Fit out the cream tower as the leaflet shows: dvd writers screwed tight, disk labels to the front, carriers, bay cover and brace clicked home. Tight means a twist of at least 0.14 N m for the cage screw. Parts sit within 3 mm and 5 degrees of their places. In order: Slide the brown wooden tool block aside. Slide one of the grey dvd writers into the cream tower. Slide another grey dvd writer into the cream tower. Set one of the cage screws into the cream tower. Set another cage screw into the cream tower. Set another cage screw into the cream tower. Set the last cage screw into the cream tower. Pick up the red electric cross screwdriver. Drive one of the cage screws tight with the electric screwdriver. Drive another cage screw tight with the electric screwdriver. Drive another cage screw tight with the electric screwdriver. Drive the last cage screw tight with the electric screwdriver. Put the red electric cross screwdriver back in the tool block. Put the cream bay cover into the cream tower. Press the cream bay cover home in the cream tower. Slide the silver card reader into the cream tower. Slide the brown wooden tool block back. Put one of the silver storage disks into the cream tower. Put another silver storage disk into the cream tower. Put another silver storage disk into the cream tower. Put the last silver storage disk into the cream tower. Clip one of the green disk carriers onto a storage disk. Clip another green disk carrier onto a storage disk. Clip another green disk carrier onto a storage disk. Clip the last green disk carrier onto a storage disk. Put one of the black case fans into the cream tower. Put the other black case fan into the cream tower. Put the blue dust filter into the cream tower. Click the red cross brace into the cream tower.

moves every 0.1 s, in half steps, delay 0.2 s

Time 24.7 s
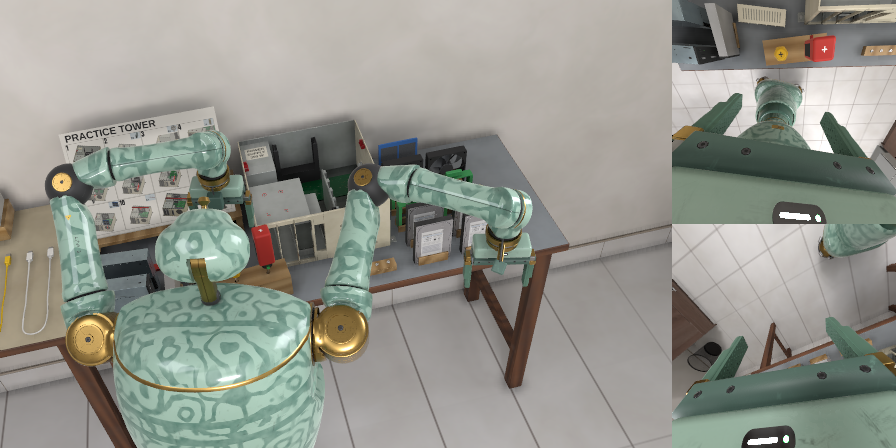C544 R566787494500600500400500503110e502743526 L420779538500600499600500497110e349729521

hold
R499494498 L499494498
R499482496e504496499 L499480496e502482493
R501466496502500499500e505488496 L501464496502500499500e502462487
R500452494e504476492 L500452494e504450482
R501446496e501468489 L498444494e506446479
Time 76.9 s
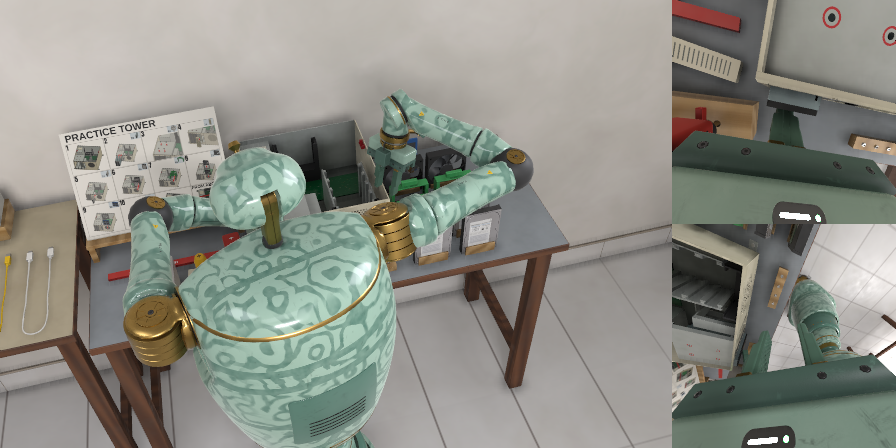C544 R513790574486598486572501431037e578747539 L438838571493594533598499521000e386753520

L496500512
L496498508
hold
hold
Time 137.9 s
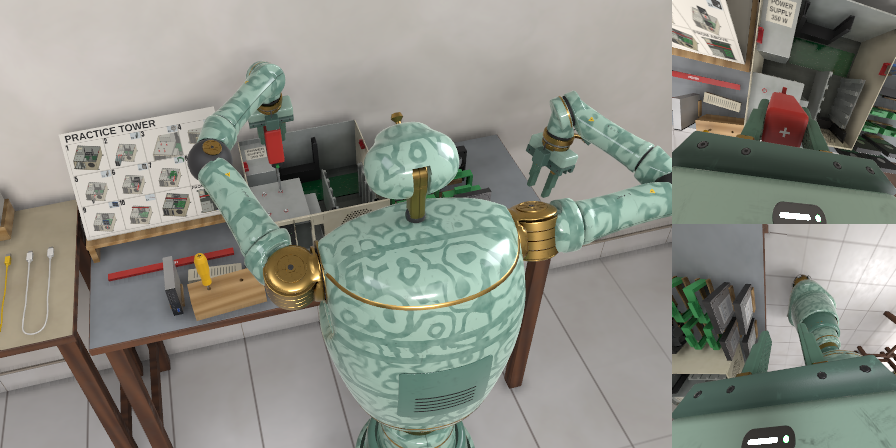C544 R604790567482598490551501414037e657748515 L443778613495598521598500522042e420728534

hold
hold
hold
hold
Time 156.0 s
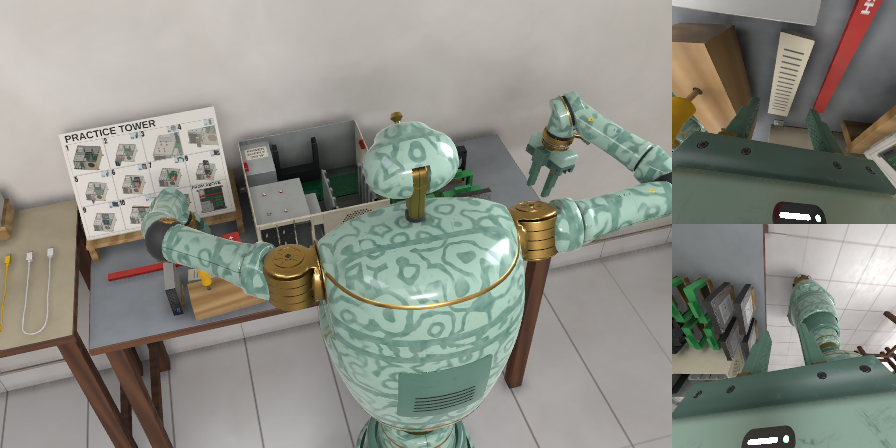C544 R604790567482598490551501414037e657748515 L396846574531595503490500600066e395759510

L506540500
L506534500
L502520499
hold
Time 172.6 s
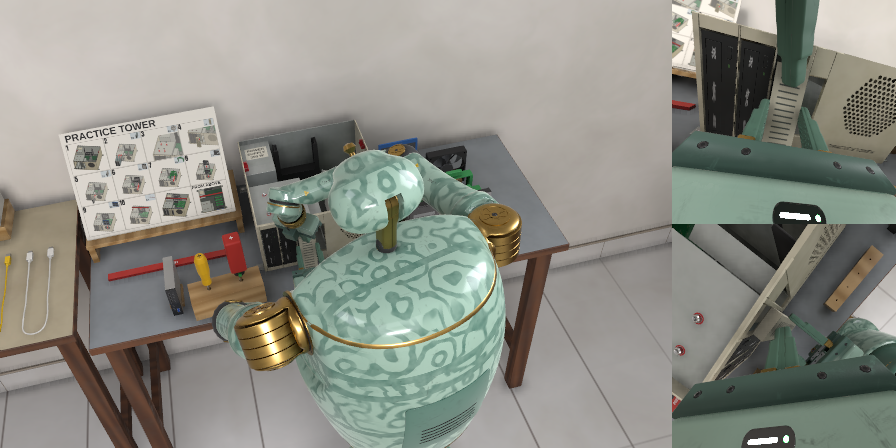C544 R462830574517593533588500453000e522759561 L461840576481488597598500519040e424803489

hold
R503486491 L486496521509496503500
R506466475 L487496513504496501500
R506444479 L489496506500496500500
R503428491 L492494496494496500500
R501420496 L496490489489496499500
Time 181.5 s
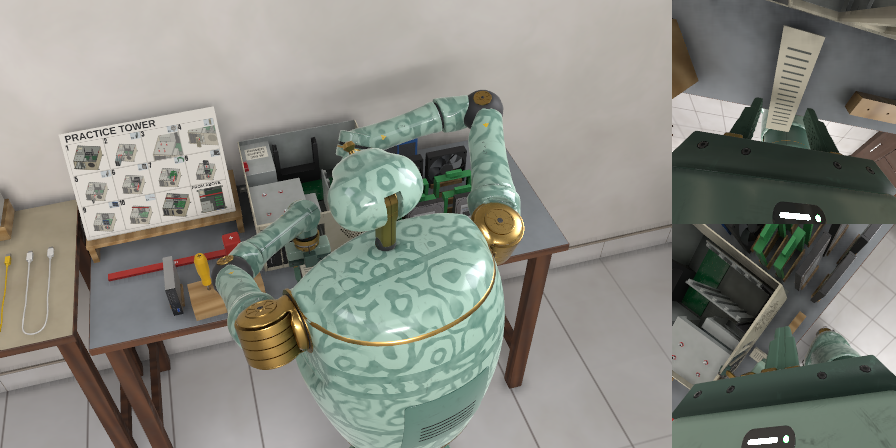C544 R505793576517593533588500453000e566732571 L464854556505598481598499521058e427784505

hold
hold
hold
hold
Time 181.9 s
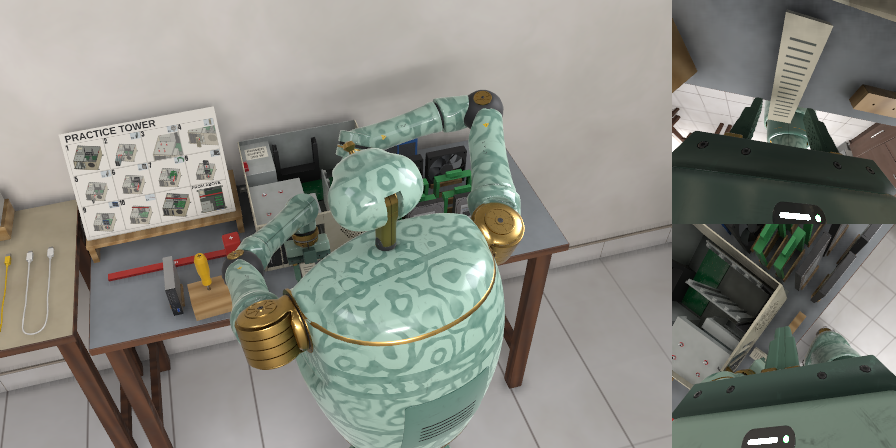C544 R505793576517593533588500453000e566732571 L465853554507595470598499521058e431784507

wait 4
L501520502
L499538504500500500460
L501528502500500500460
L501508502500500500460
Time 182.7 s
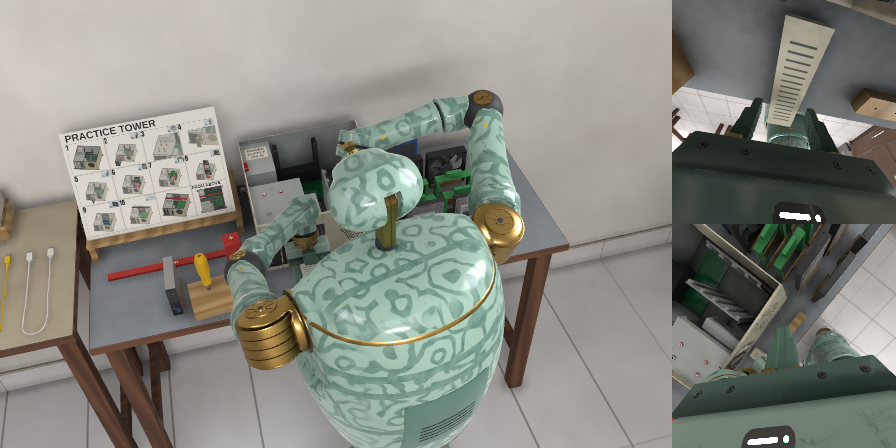C544 R505793576517593533588500453000e566732571 L465857554507595469598499521058e432784507

L500504500500500500490
L500504500500500500490
L500504500500500500490
hold
hold
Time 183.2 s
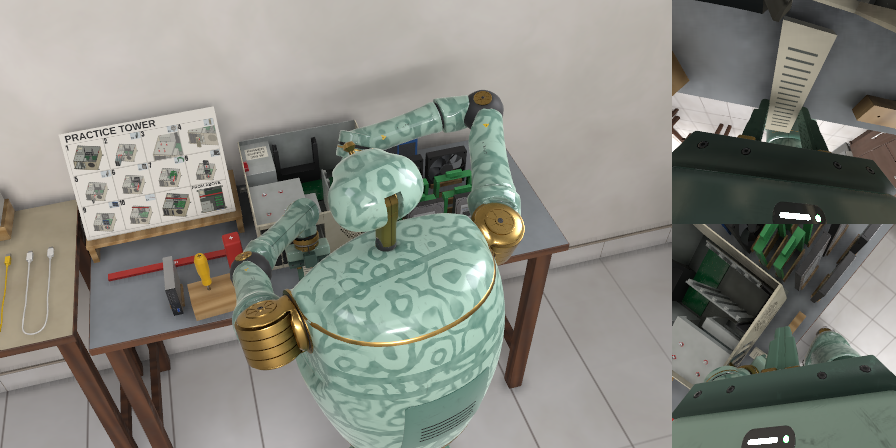C544 R505793576517593533588500453000e566732571 L465858555508595469598499521040e435785507

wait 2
L502474493503500501500
L503444484505500503500
L505430471514500504500
L510436461521500506500
L507454470530500507500
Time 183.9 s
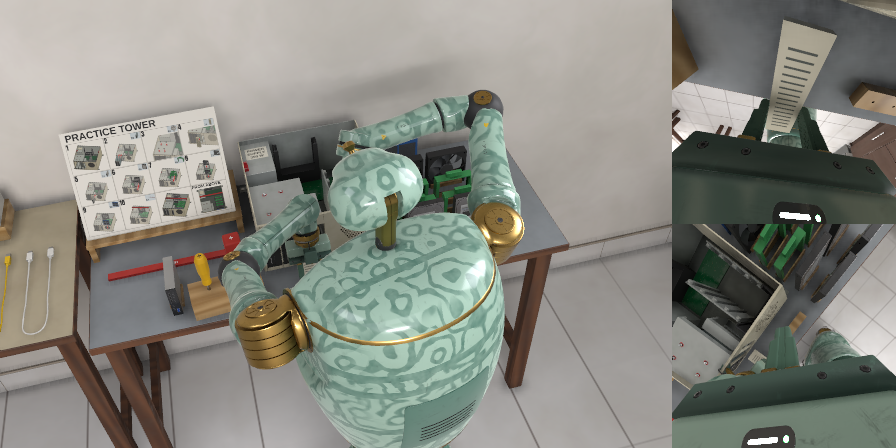C544 R505793577517593533588500453000e566732571 L465853554506596471598500521040e429784506

L504476488534500506500
L501490502536500507500
L500496506537500509500
L501498508537500509500
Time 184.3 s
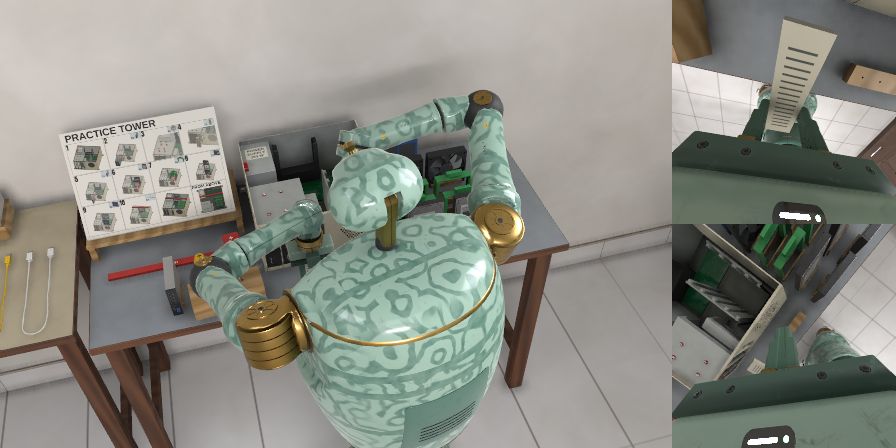C544 R505793576517593533588500453000e566732571 L466843548502600493598500521040e415781500

L499498509539500508500
L497496509539500508500
L498496507539500508500
L498496507537500509500e489514480
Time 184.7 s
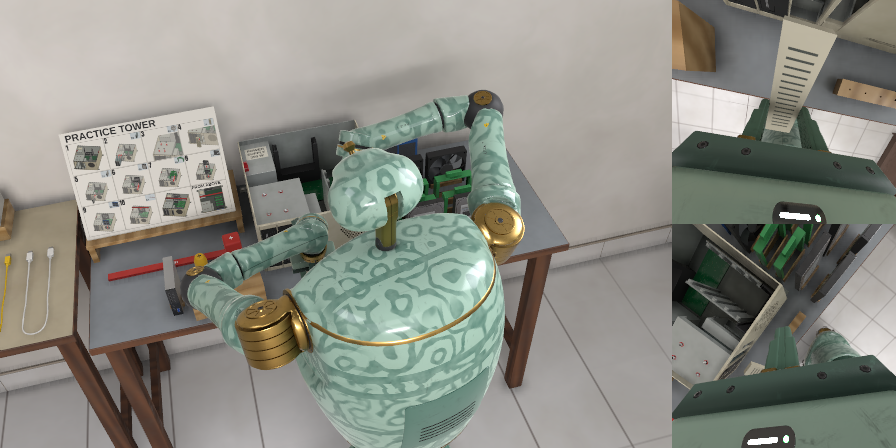C544 R505793576517593533588500453000e566732571 L466842550495597524598500521040e410783496

L499494509537500509500
L498494507539500508500
L500494506539500508500
L500492506539500508500
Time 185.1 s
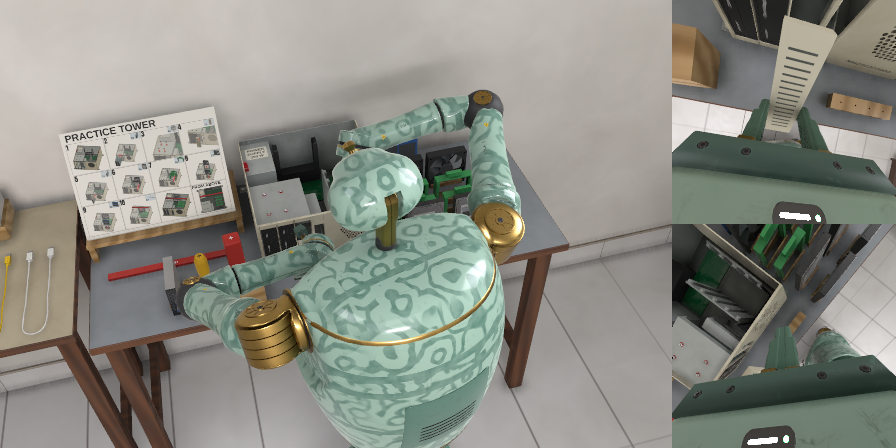C544 R505793576517593533588500453000e566731571 L465842552489586550598500522040e408787491

L498492507539500510500e501522483
L498492507539500510500e502520487
R495502497 L499492509539500508500
R475510494 L498494513539500508500
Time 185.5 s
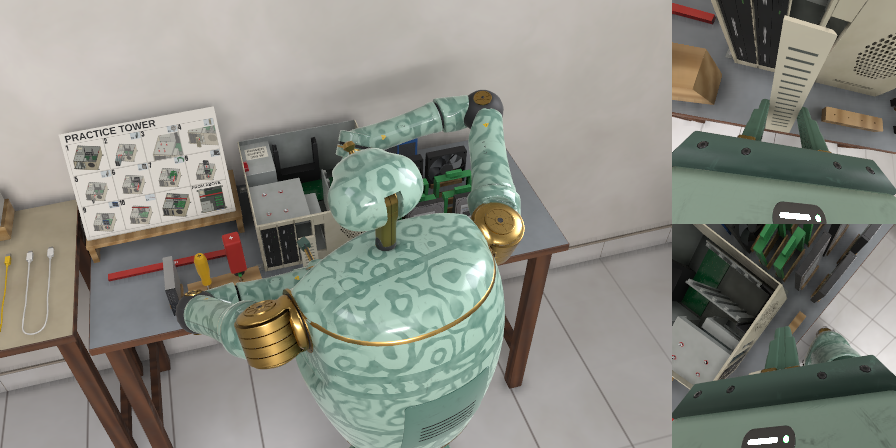C544 R505793576517593533588500453000e566732571 L465840554484567573598500522040e407792487

R448522490 L495498523537500509500
R426534487 L490508546532500508500e518504511
R413538485e411534498 L485518568527502506500e523494526
R410540483 L486520572518502504500e524492528
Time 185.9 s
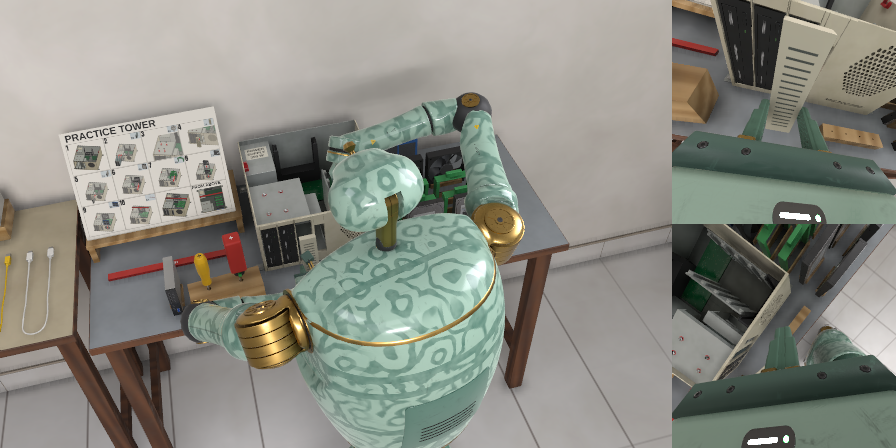C544 R497796575518593533588500453000e560733571 L464840558480544588598500522040e409797484

R408542482 L488516559509500503500e521494525
R408540482 L492508532
R412540483
R427532484
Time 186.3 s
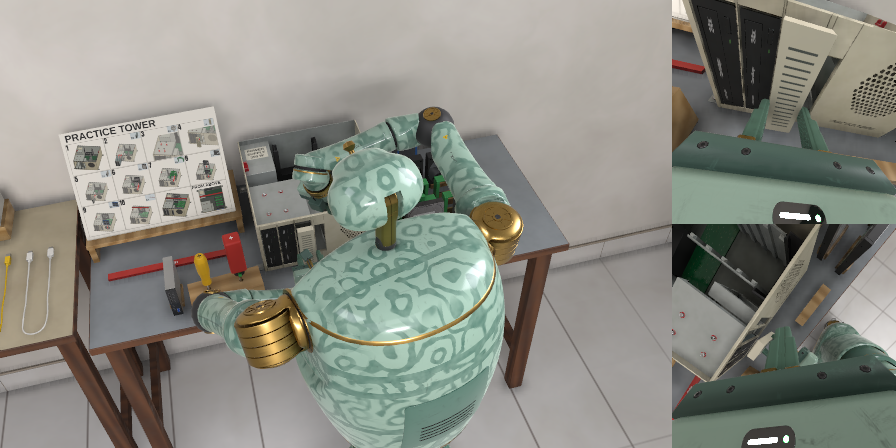C544 R480804572518593533588499453000e540740569 L462844571480532592598500522040e415796490

R448522488
R473510494
R491504499
hold
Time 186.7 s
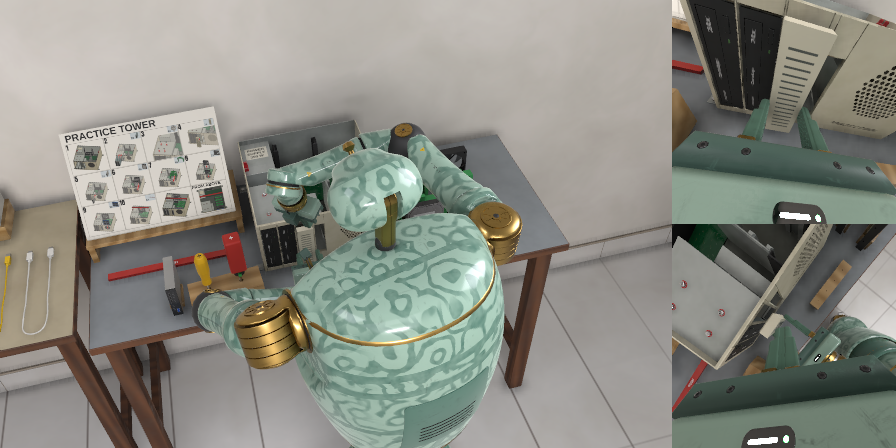C544 R463812569518593533588500453000e524746564 L461844572479532592598500522040e415796490

hold
hold
R501518502 L500502506
R499540504 L498506513502502499500
R499550504 L499506517
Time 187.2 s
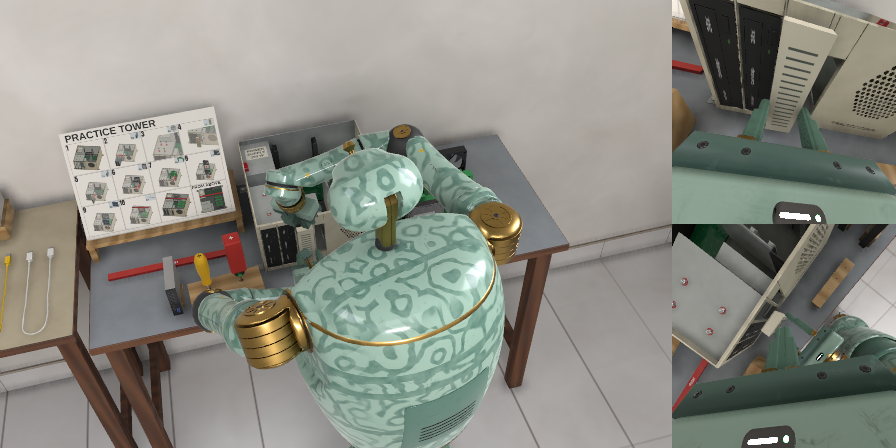C544 R463812569517593533588500453000e524747563 L461844573479532592598500522040e415796490

R500548506 L499502515
R499540509 L498500513
R497530511 L497500511
R497522511 L497500511
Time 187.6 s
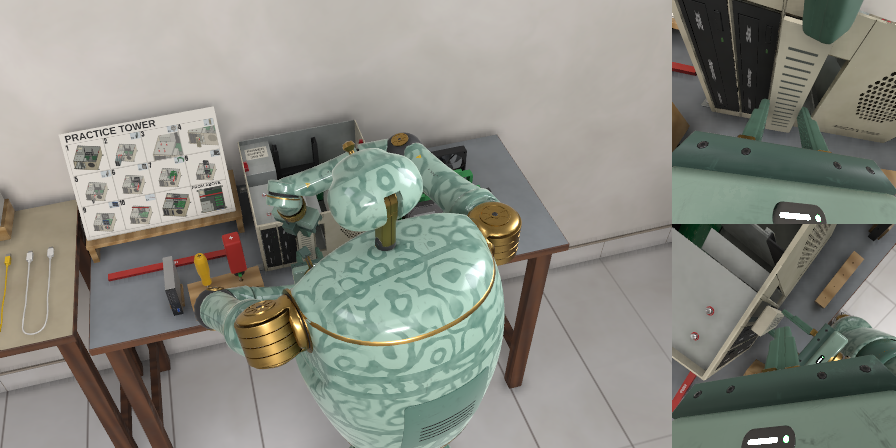C544 R463822570518593533588500453000e523753563 L461845576480532593598499521040e416795492

R497516511 L497500511
R499512511 L497498511
R499510511 L499498511
R497512511 L500498506
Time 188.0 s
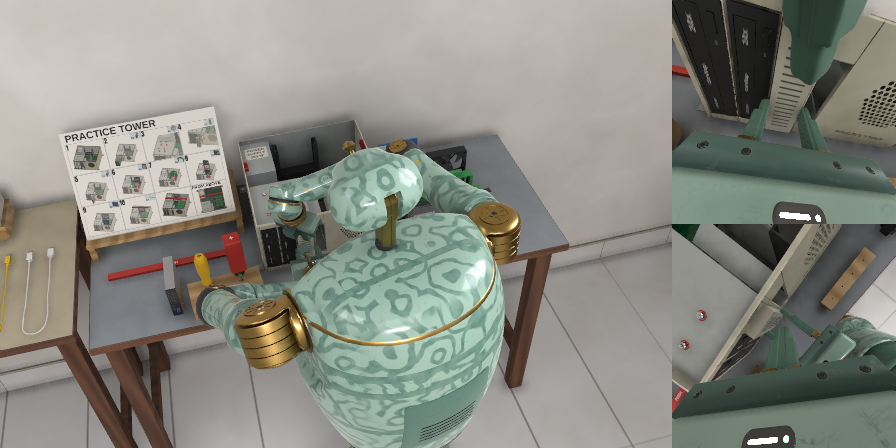C544 R462827573517593533588500453000e522757562 L460846579480532593598499521040e417795493

R497512509
hold
R500500500
R500498500
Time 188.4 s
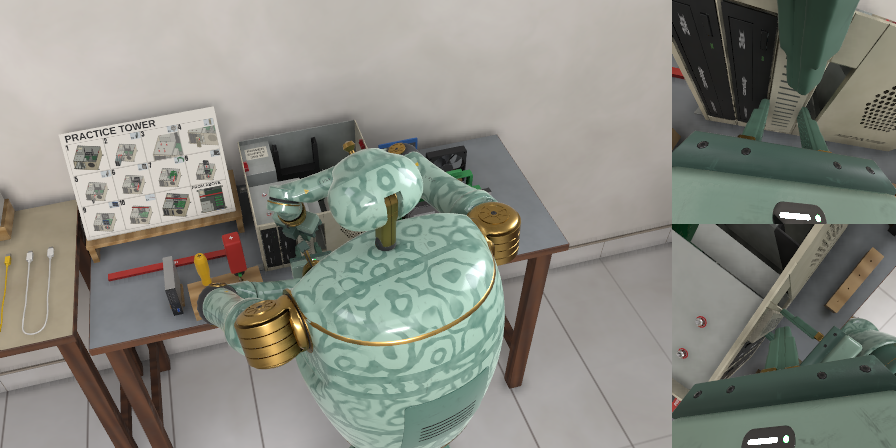C544 R462830576517593533588500453000e522759562 L460845580480532593598499521040e417794493

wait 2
R501498502
R499498504 L500500500500500500510
hold
R500500500
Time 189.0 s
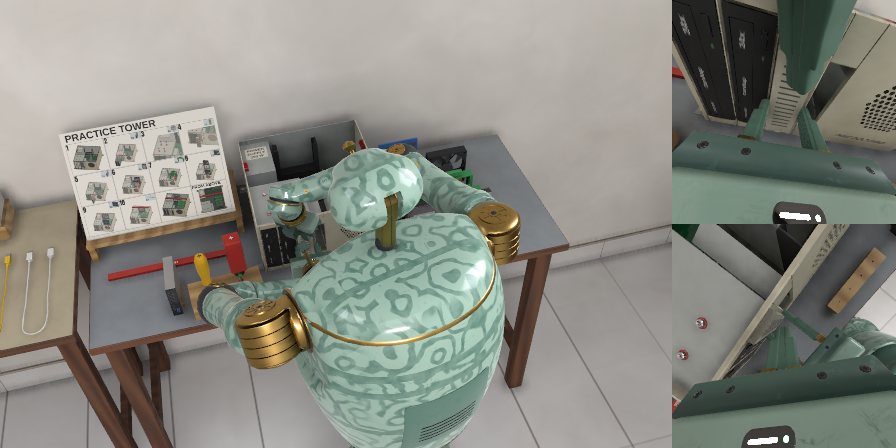C544 R462830576517593533588500453000e522759562 L460845580480532593598499521040e417794493

hold
hold
R499500503
R498500507 L501498497
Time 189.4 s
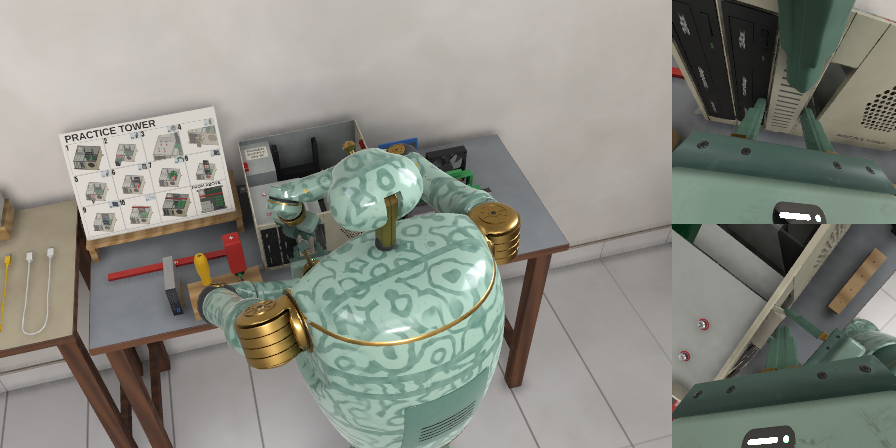C544 R461830577517593533588500453000e522759562 L460846580480532593598499521050e418794493

R498498507 L503498489e496498499
R500498506 L504498480e494500496
R499498504 L507500477e493504492
L505500477
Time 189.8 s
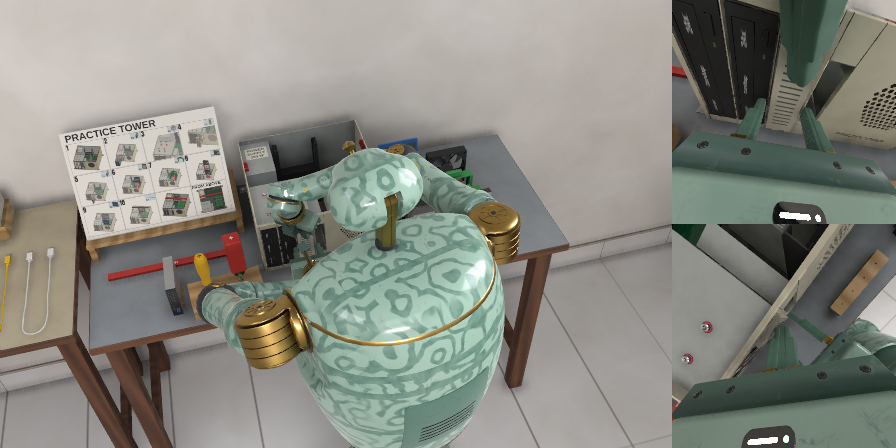C544 R461830578517593533588500453000e521759561 L460845579480532593598499521050e417794493

L504500486
L501498496
hold
L502500499500500500460
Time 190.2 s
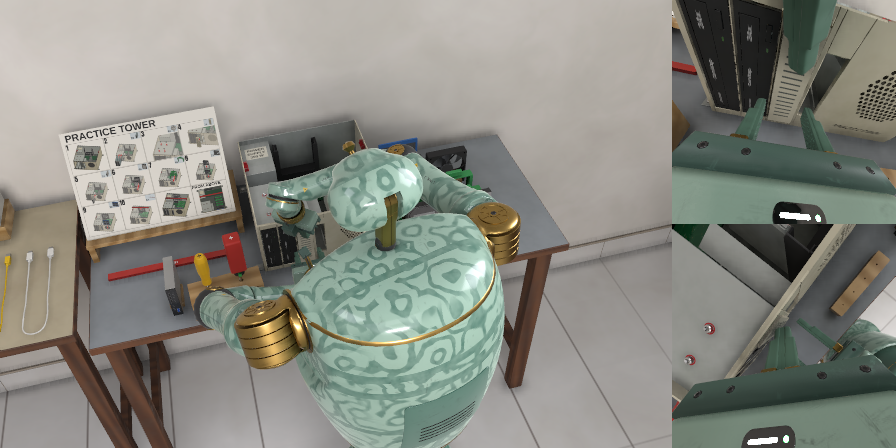C544 R461830578517593533588500453000e521759561 L461845575480532593598499521050e416795492

L500500500500500500460
L500498500500500500465
L499498498
hold
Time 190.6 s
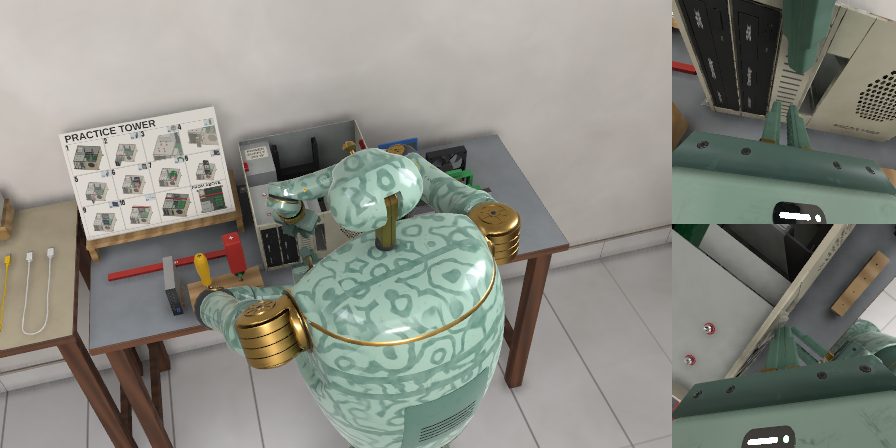C544 R461830578517593533588500453000e521759561 L461845575480532593598499521000e416795492

hold
hold
R505484484
R509466470 L501498502
R510434473 L499490509
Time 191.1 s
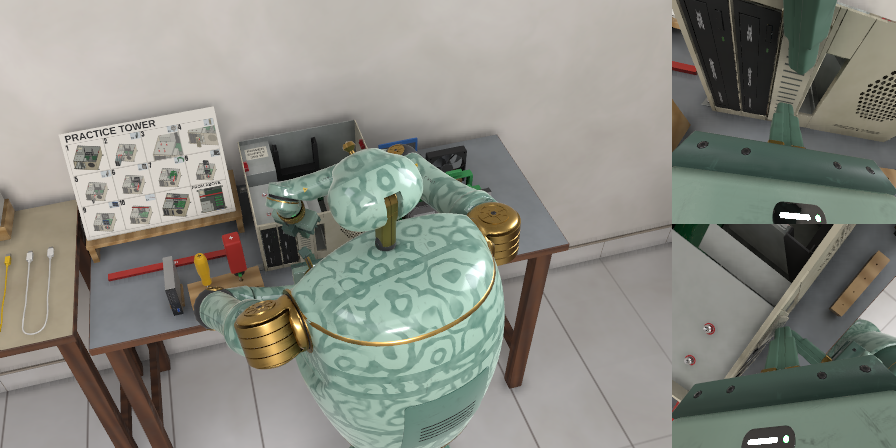C544 R461830578517593533588500453000e521759561 L461845575480532593598499521000e416795491

R515412487 L497484518
R546422498 L496486520
R578442501 L496490520
R599458505 L496494520
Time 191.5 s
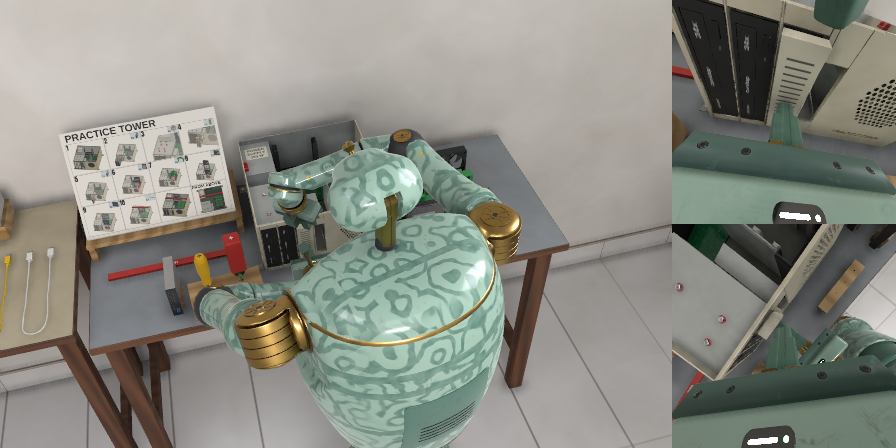C544 R464815574517593534589501454000e524750564 L461843578480532593598499521000e416794492

R604466508497500499500 L496496518
R604470508 L492496521e506488513
R604470508 L490496528
R604472510497502499500
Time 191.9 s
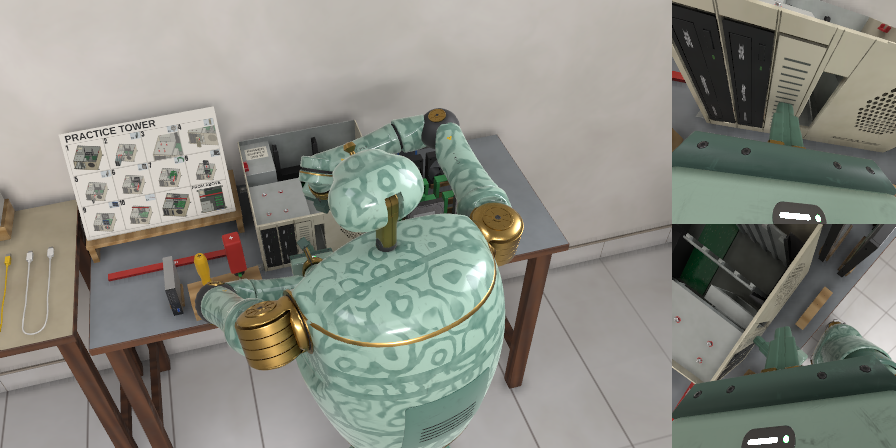C544 R485806574516593533589501454000e543742570 L461843580481532593598499521000e417793494

R605474512 L490498527
R604474514
R604474514497500499500
R604474514
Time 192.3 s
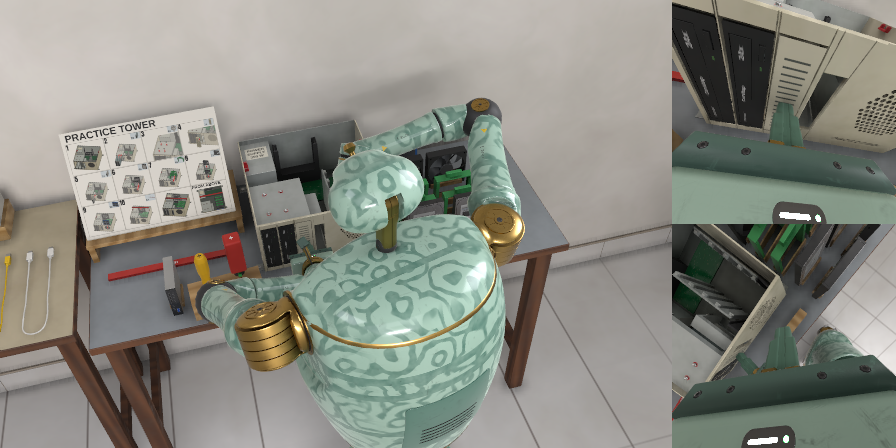C544 R508800575516593532588501453000e566737572 L460843581481533593598499521000e417792494

R605474512
R603474512497500499500
R599474513
R582480511
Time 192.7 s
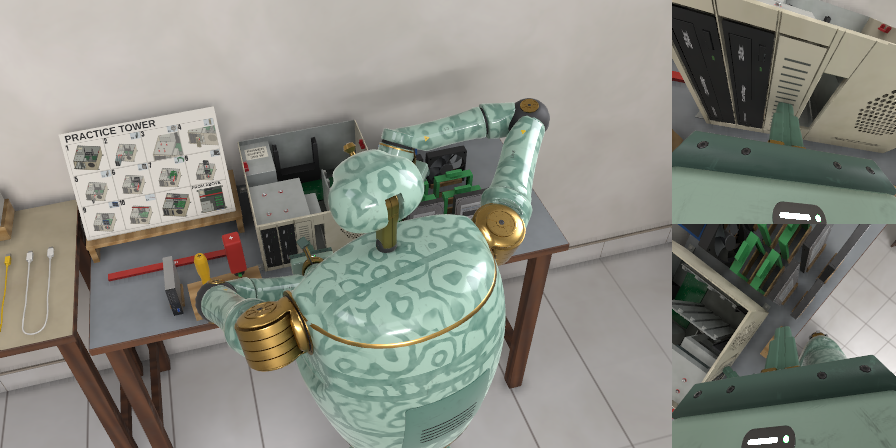C544 R530794576516594531589501454000e590735566 L460843581481532593598499521000e417792494

R560486510
R532494508
R511500509
hold
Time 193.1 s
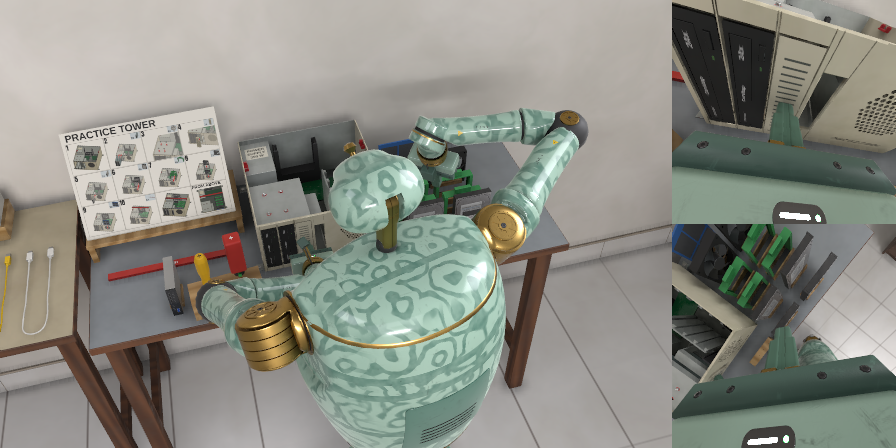C544 R546789577515594531589501454000e609737556 L460843581481533593598499521000e417792494

hold
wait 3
R499504511
R498504513
hold
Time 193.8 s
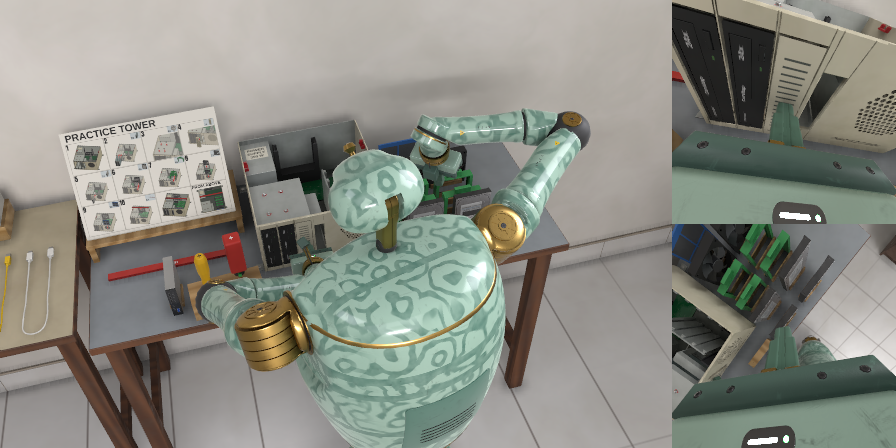C544 R547789578516594531588500453000e610737555 L460843581481532593598499521000e417792494

hold
hold
L496498501
L500498475503500501540
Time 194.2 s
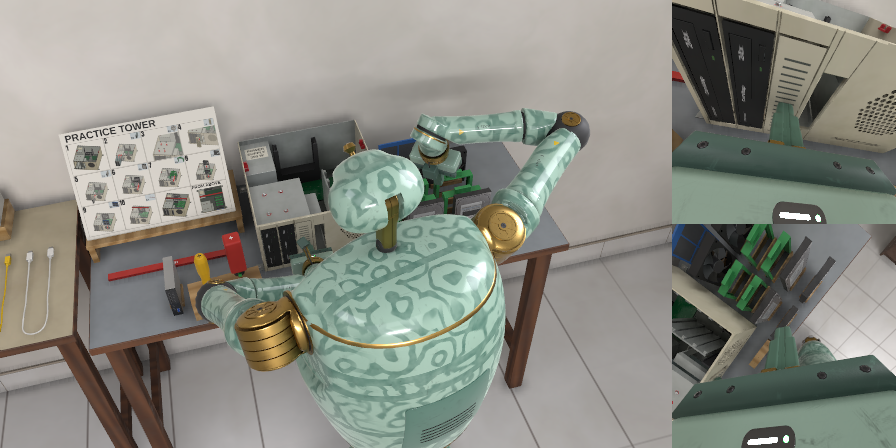C544 R546789578516594531588500453000e610737555 L460843581481532593598499521000e417792494

L497500440500500500540e473512469
L486498414500500500540e458510457
R501498496 L470498404e448508444
L455502403e440504434
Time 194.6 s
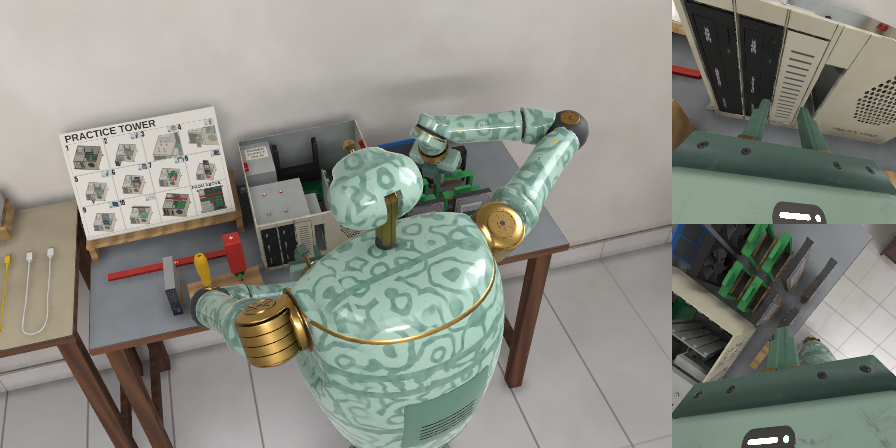C544 R546790580516594530588500453000e610737555 L460842572481532593598499521054e414794491

L445500404499498498500e439494430
L441498404497498499500e438484428
L434496408493500498500e436470427
L424494418486500496500e433452425
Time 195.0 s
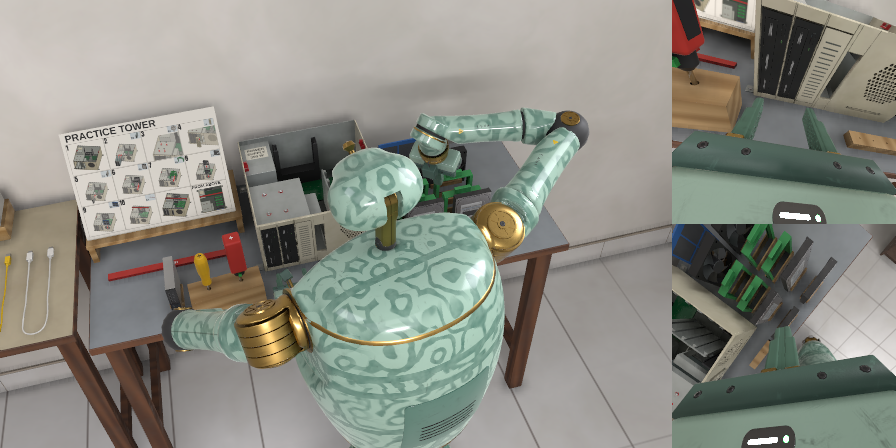C544 R546790579516594530588500453000e610737555 L449842552481533592598499521056e401794477

L415490429480500496500e434432427
L406488440473500496500e438414428
L399484451468500494500e444398428
L398482460463498491500e456404418
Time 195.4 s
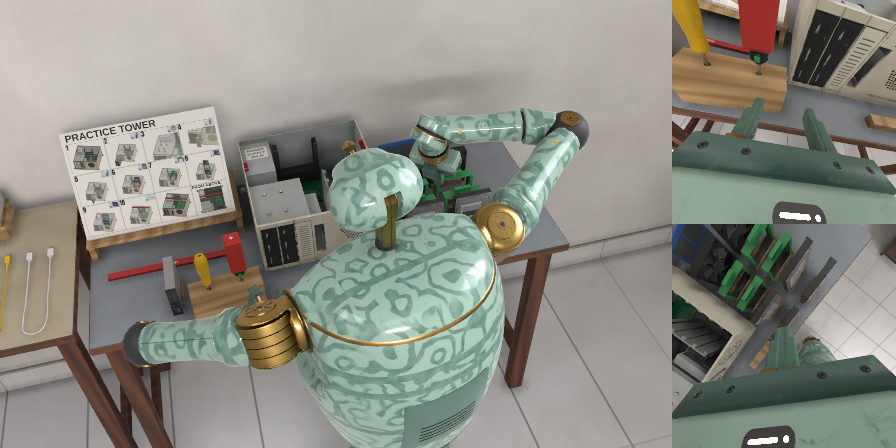C544 R546790579516594530589500453000e610737555 L432841535482545588598499521056e386784461

L398482464461498492500e471418413
L397480469461500492500e484432415
L398478471461500492500e493440429
L398478477463500489500e499450452
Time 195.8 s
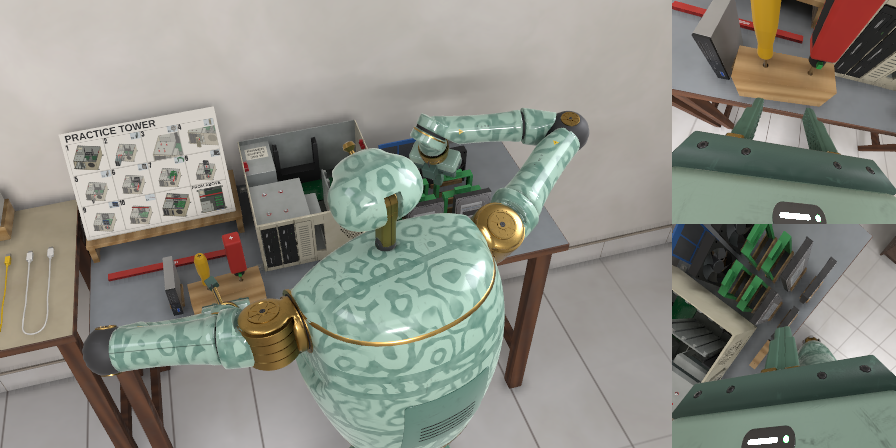C544 R546790579516594530589500453000e610737555 L410837527484567572598500521056e377764444

L400478497465500490500e499458490
L403478519466500492500e497470522
L417482549473500494500e497476562
L434486575482500496500
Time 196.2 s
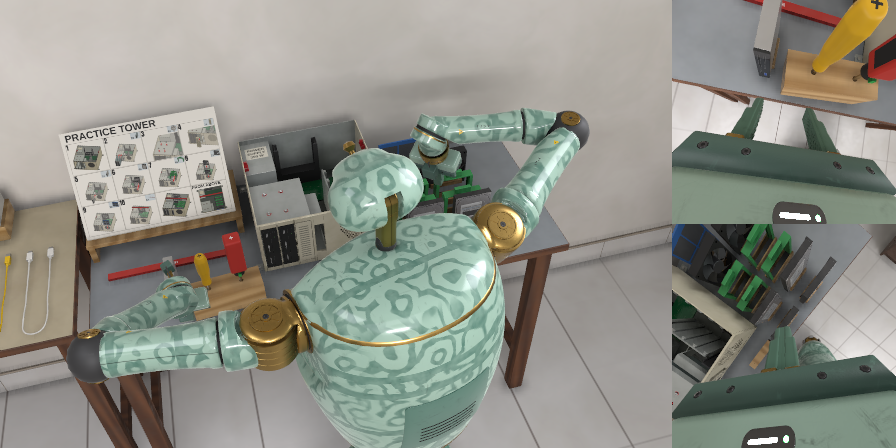C544 R546790579516594530588500453000e610737555 L388833525490585552598499521056e376753434

L451490594489500497500
L467494597
L478498585
L484500566
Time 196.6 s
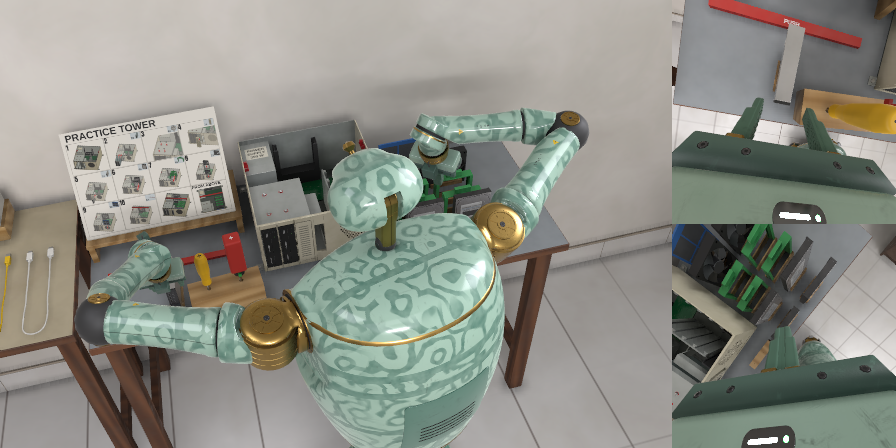C544 R546790579516594530588500453000e610737555 L376830539493591542598498521056e376749451

L492500534
hold
hold
hold
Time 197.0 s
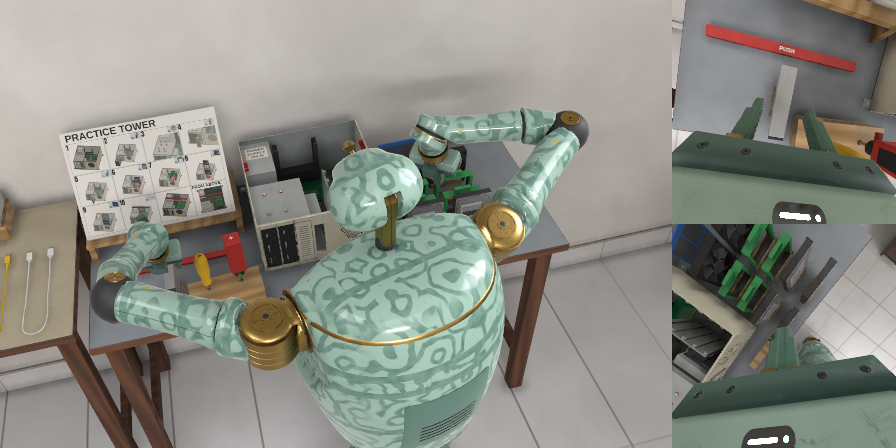C544 R546790579516594530589500453000e610737555 L372830554493591541598498521056e380751464

hold
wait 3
L500500500
hold
hold
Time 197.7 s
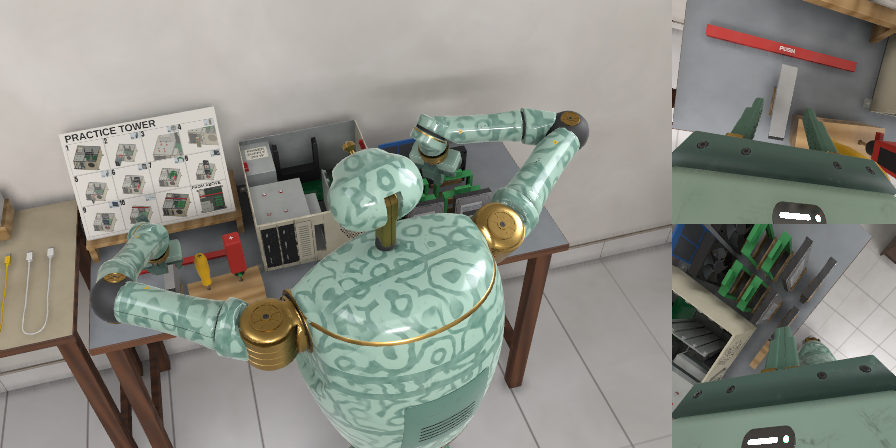C544 R546790579516594530588500453000e610737555 L372830554492591541598499521056e379751464

hold
L499524503498498501500
L497550505
L498558507499498503500e511524528
L498554507499498503500
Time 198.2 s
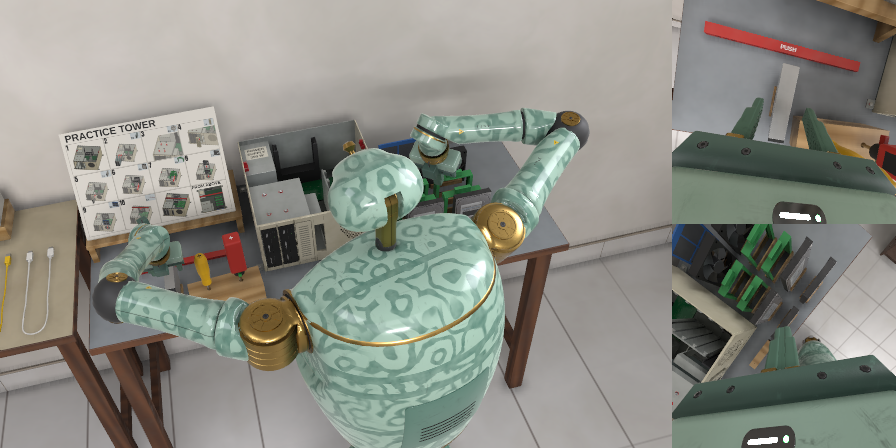C544 R546790579516594530588500453000e610737555 L372834554492591540598499521056e380752466

L498548507
L498540507
L497522505
hold
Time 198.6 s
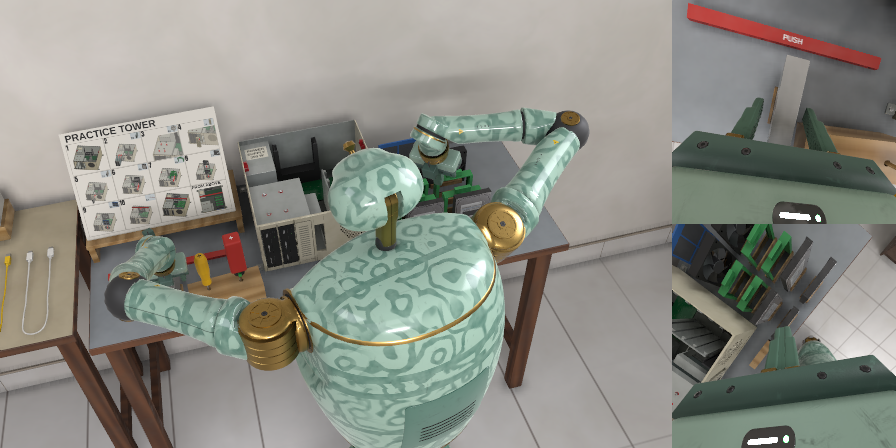C544 R546790579516594530588500453000e610737555 L371846556491591539597500522056e383758471

hold
L501498497500500500460
L499500498500500500460
L500500500500500500465
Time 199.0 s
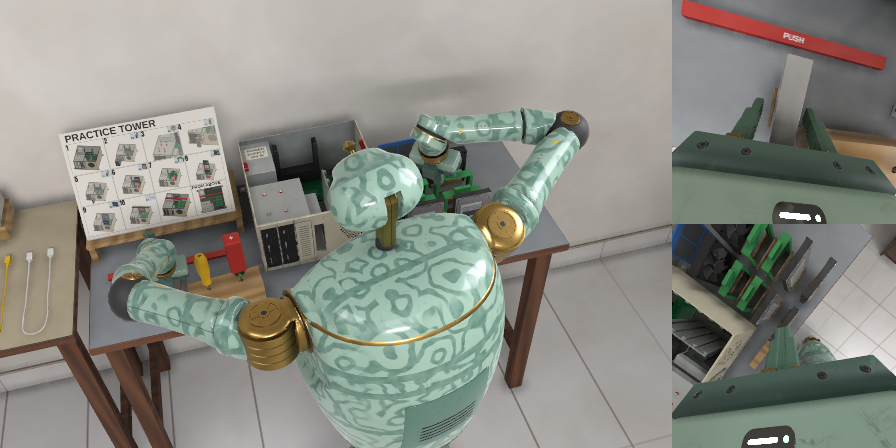C544 R546790579516594530588500453000e610737555 L371848556491591540597500522056e383760472

hold
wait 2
L501470496
L504440486
L510430454
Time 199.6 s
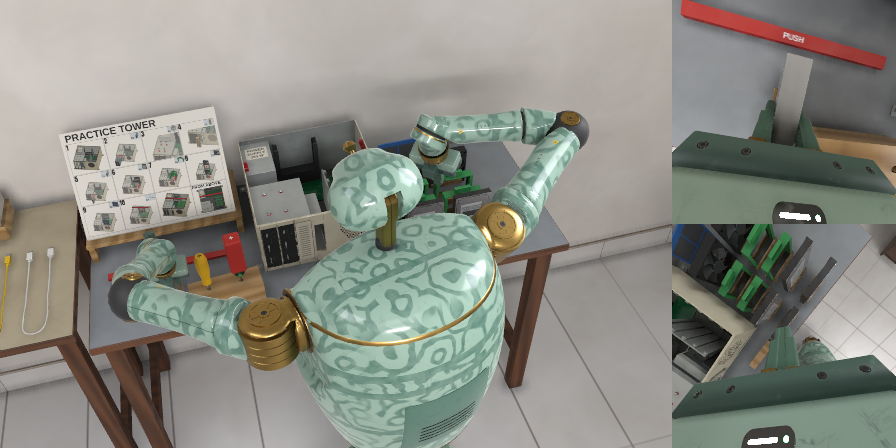C544 R546790579516594530588500453000e610737555 L371848556491591540597500522025e383760472

L518438422501500497500e470452417
L523444410
L527446409
L536446412
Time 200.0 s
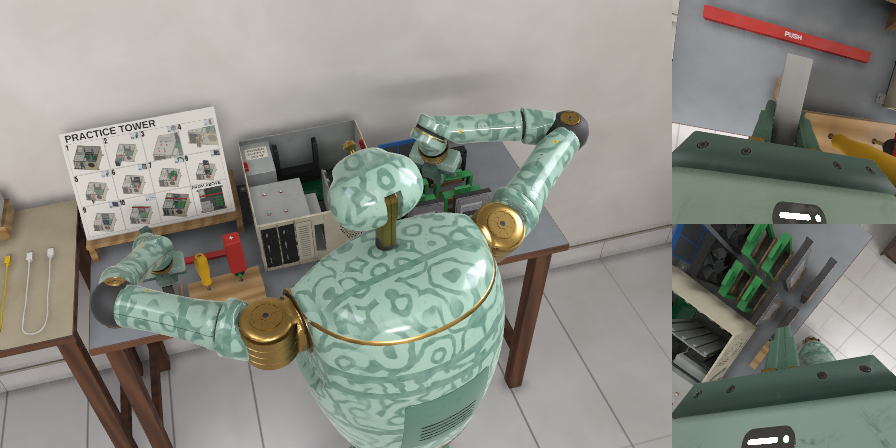C544 R546790579516594530588500453000e610737555 L373835547491591540597500523025e378751460

L549448418
L571456434
L589466456
L600476484
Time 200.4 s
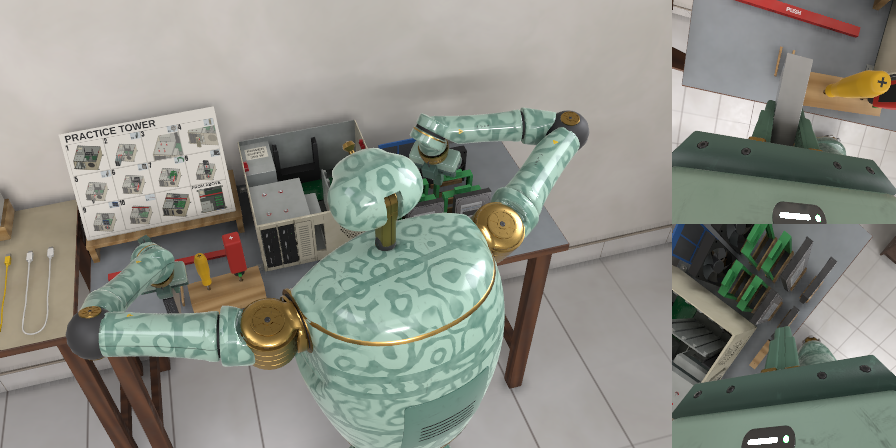C544 R546790579516594530588500453000e610737555 L381824528491591540597499522025e376747439

L606486503e500484544
L610494514500502500500e501478571
L610496520
L607498524
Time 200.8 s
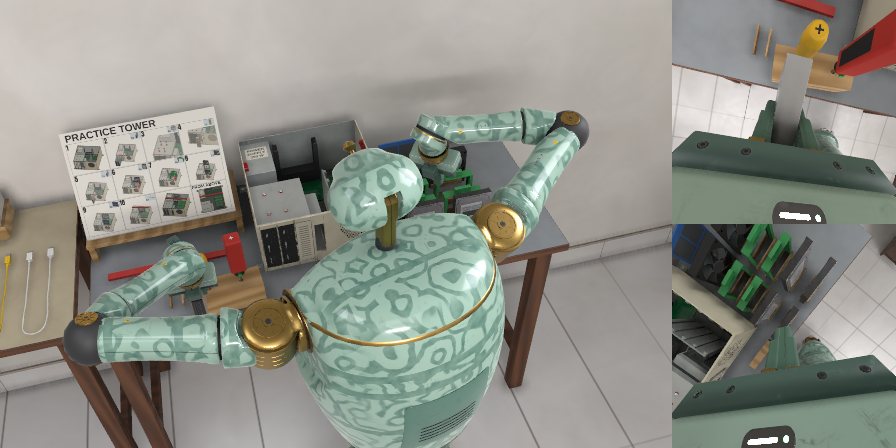C544 R546790579516594530588500453000e610737555 L401818523491591540597499523025e376745439

L607498525502502499500
L607502525
L605504530
L602510540
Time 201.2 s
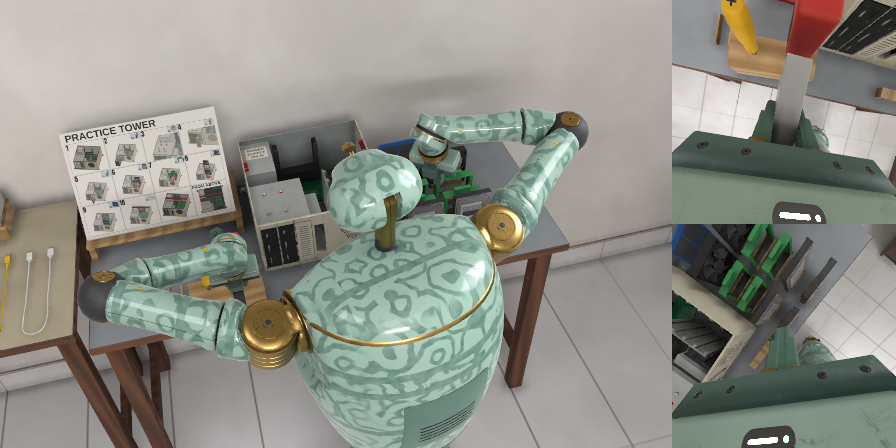C544 R546790579516594530589500453000e610737555 L425818528491591540598500522025e379741461

L596514548
L588522555
L580528564
L572534571
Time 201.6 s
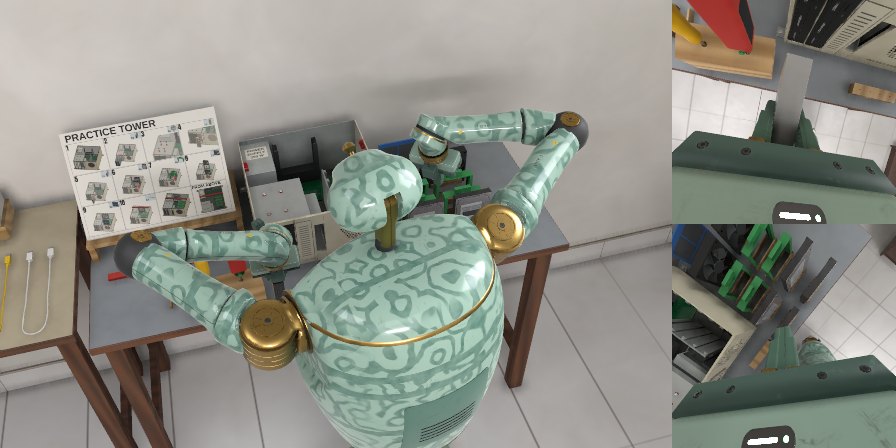C544 R546790579516594530588500453000e610737555 L447821536491591540598500522025e391742486

L565538575
L559542577e570538551
L554540575e569538542
L544532561e557534532
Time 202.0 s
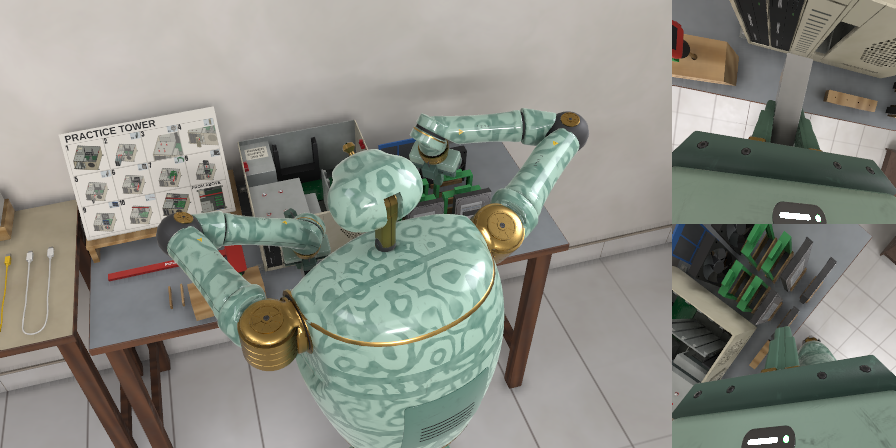C544 R546790579516594530588500453000e610737555 L463829551491591540598500522025e407749503

L530524547e540528520
L513512527e522514510
hold
hold
